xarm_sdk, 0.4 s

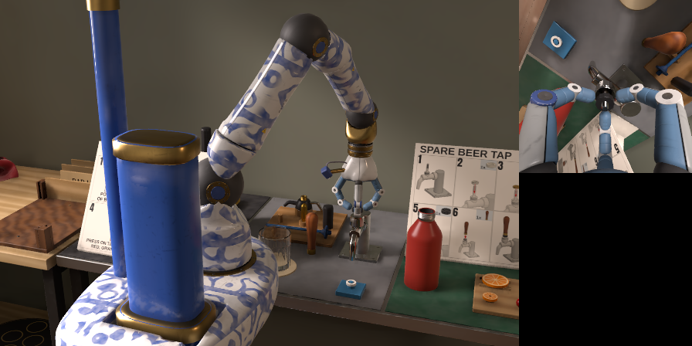R 413 -213 148, -1 0 -100, 97 23 -1, 33, tips 0 -25 133, 21 12 133, -21 12 133. Base. Camera -1066 -548 786, 87 35 -34, 37 -93 -1
arm.set_servo_cartesian([413.3, -213.0, 147.6, -179.7, -0.1, 103.1])
arm.set_gripper_position(197)
arm.move_thumb(0.0, -24.6, 132.9)
arm.move_index(21.4, 12.0, 132.6)
arm.move_middle(-21.3, 11.7, 132.6)
base.move(0.0, 0.0, 0.0)

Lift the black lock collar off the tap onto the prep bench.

arm.set_servo_cartesian([413.1, -213.0, 147.3, -179.7, -0.1, 51.7])
arm.set_gripper_position(195)
arm.move_thumb(0.0, -24.1, 132.4)
arm.move_index(20.7, 12.3, 132.4)
arm.move_middle(-21.1, 11.3, 132.6)
base.move(0.0, 0.1, 0.0)
